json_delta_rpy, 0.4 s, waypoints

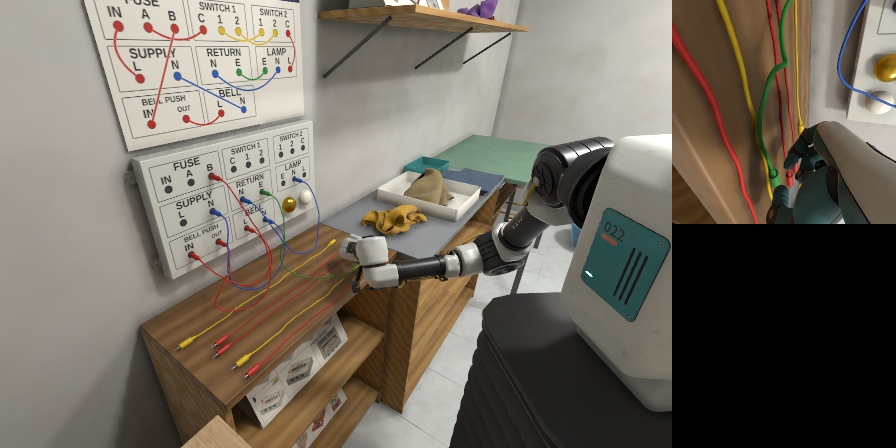R 313 -570 815, -42 -61 -66, 82 -57 0, 9, tips 18 30 106, 18 65 108, 6 43 74, -10 40 66, -21 39 60. Base. Camera 423 307 1404, -4 -88 -47, -100 4 0

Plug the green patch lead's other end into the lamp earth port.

{"arm": {"position": {"x": 5.0, "y": -8.3, "z": -8.7}, "rotation": {"roll": -1.4, "pitch": 0.7, "yaw": -0.3}, "grip": 0.09, "thumb": {"thumb_x": -0.1, "thumb_y": 0.1, "thumb_z": 0.3}, "index": {"index_x": -0.1, "index_y": 0.1, "index_z": 0.1}, "middle": {"middle_x": 0.0, "middle_y": 0.0, "middle_z": 0.1}, "ring": {"ring_x": -0.1, "ring_y": 0.5, "ring_z": 0.1}, "little": {"little_x": -0.1, "little_y": 0.1, "little_z": 0.1}}, "base": {"forward": 0.1, "left": -0.1, "turn_left": 0.0}}
